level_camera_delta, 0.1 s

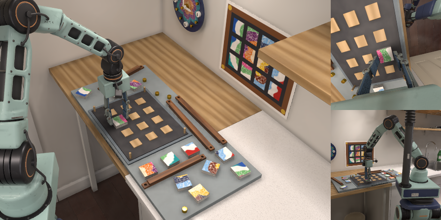R -177 943 1054, 0 100 0, -84 1 -54, 52. Base. Camera 1000, 0 65 76, 100 0 0

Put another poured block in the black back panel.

R506484496
